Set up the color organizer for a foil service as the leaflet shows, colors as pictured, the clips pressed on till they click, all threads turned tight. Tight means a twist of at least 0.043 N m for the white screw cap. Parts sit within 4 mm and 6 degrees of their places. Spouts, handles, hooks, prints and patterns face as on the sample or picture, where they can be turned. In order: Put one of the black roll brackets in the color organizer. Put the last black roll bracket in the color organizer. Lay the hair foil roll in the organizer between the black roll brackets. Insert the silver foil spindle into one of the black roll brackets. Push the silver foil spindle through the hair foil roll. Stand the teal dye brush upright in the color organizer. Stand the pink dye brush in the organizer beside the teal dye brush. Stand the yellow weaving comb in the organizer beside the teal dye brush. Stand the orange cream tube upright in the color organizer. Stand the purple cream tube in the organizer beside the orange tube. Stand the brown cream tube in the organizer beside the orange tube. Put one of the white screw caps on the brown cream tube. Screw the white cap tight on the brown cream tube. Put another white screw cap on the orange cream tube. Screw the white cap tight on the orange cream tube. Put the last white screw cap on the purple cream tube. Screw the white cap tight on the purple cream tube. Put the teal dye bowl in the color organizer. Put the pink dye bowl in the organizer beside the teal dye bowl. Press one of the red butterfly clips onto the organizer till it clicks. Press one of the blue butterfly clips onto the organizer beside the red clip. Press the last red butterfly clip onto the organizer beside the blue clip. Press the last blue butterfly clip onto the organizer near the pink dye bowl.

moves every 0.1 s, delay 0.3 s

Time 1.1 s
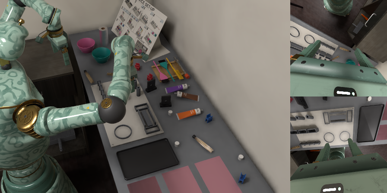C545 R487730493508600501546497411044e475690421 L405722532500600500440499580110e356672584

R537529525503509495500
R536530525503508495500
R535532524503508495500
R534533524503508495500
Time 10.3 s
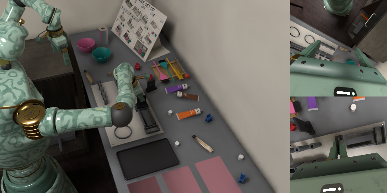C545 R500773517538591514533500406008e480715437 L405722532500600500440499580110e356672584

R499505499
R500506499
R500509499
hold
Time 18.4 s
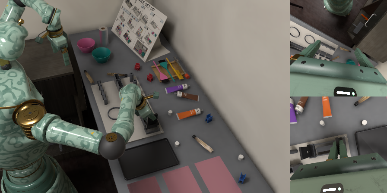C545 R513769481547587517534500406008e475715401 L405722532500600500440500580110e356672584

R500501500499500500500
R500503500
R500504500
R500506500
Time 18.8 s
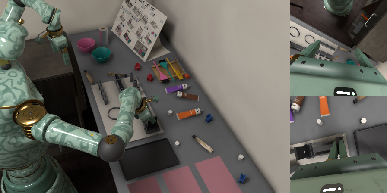C545 R513771480547586517533500406008e474716399 L405722532500600500440499580110e356672584

R500508500
R499508500
R499509500
R499511500
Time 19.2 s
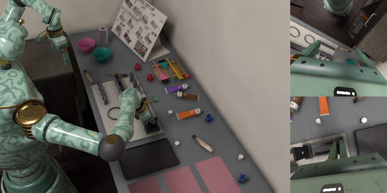C545 R514773481547587516533500406008e475716400 L405722532500600500440499580110e357672584

R500512500
R500512500
R499511500
hold
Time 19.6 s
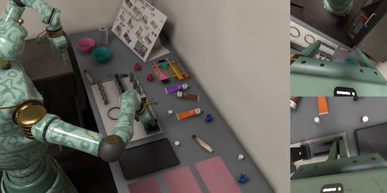C545 R514776480548586516533499406008e475717400 L405722532500600500440500580110e357672584

R499507500
R499503500
R499502500
R499502500500499501500
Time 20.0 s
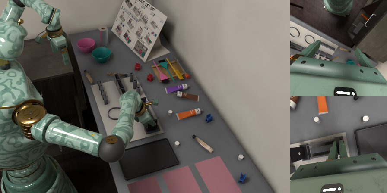C545 R514776481548586517533500406008e475718400 L405722532500600500440500580110e357672584

hold
hold
R499502500500500501518
hold
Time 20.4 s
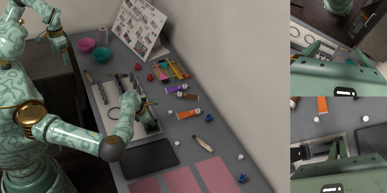C545 R514776481548586516533499406008e475718400 L405722532500600500440499580110e356672584

hold
hold
hold
hold
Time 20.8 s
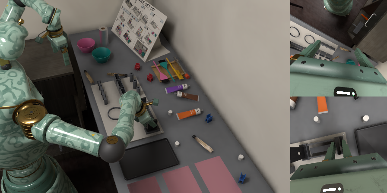C545 R514777481547587516533500406026e475718400 L405722532500600500440499580110e356672584

hold
R500494500
R500487500
R499478500
R498472499500500501500
R493467495500503503500
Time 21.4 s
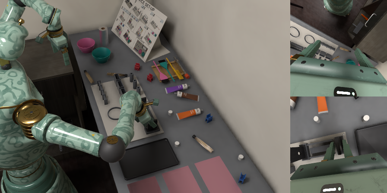C545 R514776481547587517533500406026e475717400 L405722532500600500440499580110e356672584

R486464490501507507500
R478464485502511510500
R474465481502513512500
R471465480501514513500
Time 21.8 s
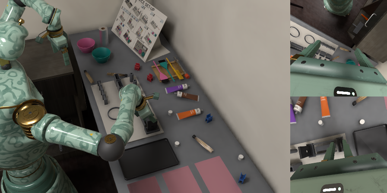C545 R512765480546588516532501405026e474713399 L405722532500600500440499580110e357672584

R471467480501515513500
R471467480500515513500
R471469479500515513500
R471472479499515513500
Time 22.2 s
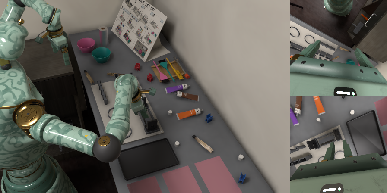C545 R502751473534593512515507401026e472708394 L405722532500600500440499580110e357672584

R471474479498516513500
R471476480497516512500
R472477480497516512500
R476481482497513510500
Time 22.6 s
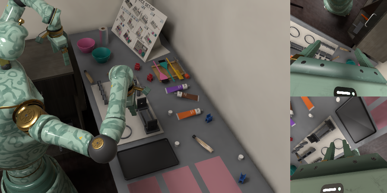C545 R490738464519598507493508401026e469704391 L405722532500600500440499580110e357672584

R480486486498511508500
R488492492498507505500
hold
hold
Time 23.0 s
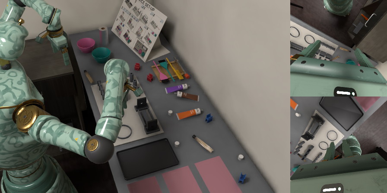C545 R479729456504600501472503404026e467701388 L405722532500600500440499580110e356672584

hold
hold
hold
hold
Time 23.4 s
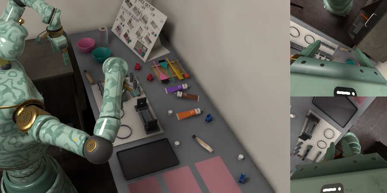C545 R476727454500600500466500406026e466700388 L405722532500600500440499580110e356672584

L502500500499499499500
L505500501498499498500
L508500501497498496500
L512500502496497495500
L516500503494495493500
L520500504493494491500
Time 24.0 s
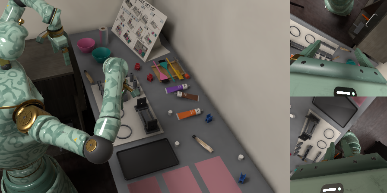C545 R476727454500600500466499406026e466700388 L406722532501600499439501579110e356673585

L524500506492493489500
L527498509491492488500
L531497512490491486500e493517512
L535496516490491484500
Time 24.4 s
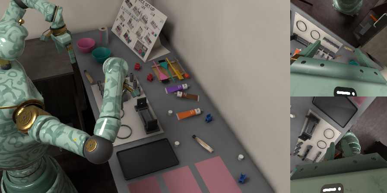C545 R476727454500600500466499406026e466700388 L412723533511599492435513575110e356677588

L537495521490490482500
L539494527490488481500
L540493534490487480500
L539491541491486478500
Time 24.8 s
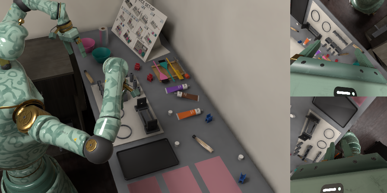C545 R476727454500600500466499406026e466700388 L425722538531593481431535563110e354684593

L537490550493485476500
L533490558495485475500
L528490565497485475500
L521492572500485474500
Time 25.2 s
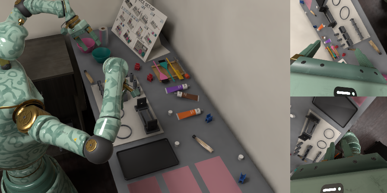C545 R477727454500600500466499406026e466700388 L442719551559578477435562544110e350696599

L513493577503485474500
L505493576508486475500e472525505
L500491567513488478500e476518503
L501489551519492480500e485513501
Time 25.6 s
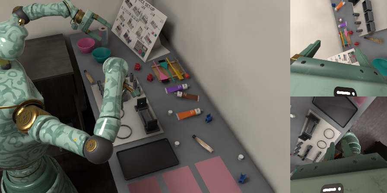C545 R477727454500600500466500406026e466700388 L454716577585551489453584529110e341708603

L507483529525498481500e496508500
L514480504530504484500e505501500
L519480484533508487500e515496499
L522482470534512489500e519493498
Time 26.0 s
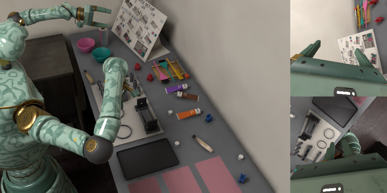C545 R476727454500600500466499406026e467701388 L456712604597522509477589538110e332717604

L520488461536515490500e519491498
L516497455538517492500e517490498
L514506452539518495500
L511515451539519498500
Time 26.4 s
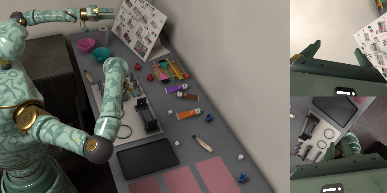C545 R477727454500600500466499406026e466700388 L463704600600498502500566575110e337715604

L506526453539520501500e517486495
L502536458540521504500e516487495
L498545466541520507500e517485494
L495553477541519509500e517483493
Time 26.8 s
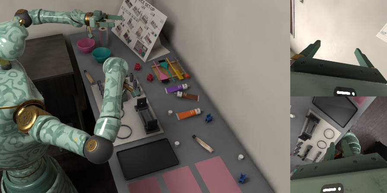C545 R477727454500600499466499406026e467701388 L469707581596497474526517595110e345711603

L491554487540518511500e515484493
L487557500540517514500e516484492
L485556513540515516500e514485492
L483551526540512517500e514483491
